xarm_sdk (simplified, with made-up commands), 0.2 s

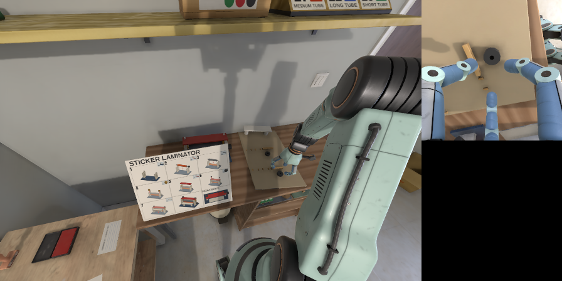R 338 -290 78, 1 -2 -100, -52 85 -2, 53, tips 0 -31 147, 24 14 146, -39 23 147. Base. Camera 47 188 715, 67 -19 -72, -27 -96 0
arm.set_servo_cartesian([338.5, -289.8, 77.9, -178.8, -0.1, -148.3])
arm.set_gripper_position(319)
arm.move_thumb(0.0, -30.5, 146.6)
arm.move_index(24.5, 14.0, 146.4)
arm.move_middle(-39.1, 22.6, 146.8)
base.move(0.0, 0.0, 0.0)

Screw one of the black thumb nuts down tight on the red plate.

arm.set_servo_cartesian([335.0, -294.1, 59.9, -179.5, -0.8, -149.3])
arm.set_gripper_position(270)
arm.move_thumb(0.0, -28.0, 146.7)
arm.move_index(24.4, 13.9, 146.6)
arm.move_middle(-29.1, 16.6, 146.8)
base.move(-0.2, -0.1, 0.0)
